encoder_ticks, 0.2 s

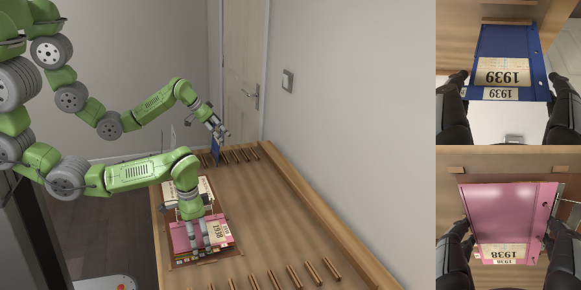R joints 11 -18 60 63 44 -121 -63, 494 -270 45, 11 2 -99, -7 100 1, 122, tips 19 -69 147, 18 69 147, -18 68 147, -18 -68 147. L joints 0 10 20 92 148 99 62, 663 209 157, 63 4 -77, -6 100 0, 126, tips 18 77 145, 18 -77 145, -18 -77 145, -18 77 145. Torso joints 792. Base. Camera 427 -989 719, 16 87 -46, 98 -19 -1
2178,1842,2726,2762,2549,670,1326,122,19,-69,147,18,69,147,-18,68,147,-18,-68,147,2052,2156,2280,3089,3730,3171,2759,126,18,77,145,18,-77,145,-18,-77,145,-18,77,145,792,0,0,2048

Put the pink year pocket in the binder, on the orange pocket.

2177,1842,2725,2762,2548,671,1325,120,19,-70,147,18,69,148,-18,68,148,-18,-68,148,2052,2156,2280,3089,3730,3171,2759,117,18,62,147,18,-68,147,-18,-65,147,-18,66,147,792,0,0,2048
